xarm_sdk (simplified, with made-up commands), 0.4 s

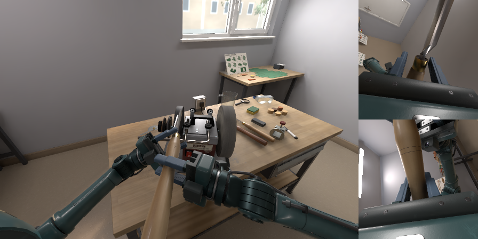R 337 136 352, 14 99 -2, -8 -1 -100, 31. L 460 127 341, 36 -80 48, 6 54 84, 48. Base. Head 16 32. Camera 115 25 638, 81 24 -54, 28 -96 0
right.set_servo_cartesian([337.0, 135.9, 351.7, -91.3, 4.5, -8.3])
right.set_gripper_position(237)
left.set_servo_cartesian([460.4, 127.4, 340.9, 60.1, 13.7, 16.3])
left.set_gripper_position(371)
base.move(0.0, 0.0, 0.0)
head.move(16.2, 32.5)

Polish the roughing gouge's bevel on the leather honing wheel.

right.set_servo_cartesian([336.6, 136.0, 352.8, -91.0, 3.6, -8.2])
right.set_gripper_position(4)
left.set_servo_cartesian([459.7, 127.3, 340.5, 60.2, 13.7, 16.3])
left.set_gripper_position(42)
